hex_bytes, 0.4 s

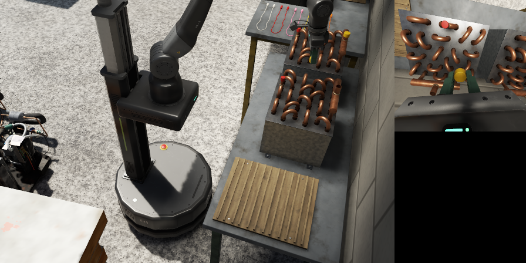R 461 889 1226, 11 99 -1, 11 0 99, 26. Base. Camera 1254, 0 73 68, 100 0 0

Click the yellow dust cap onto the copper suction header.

4DA4AC7B98007F47EFFFF800800800
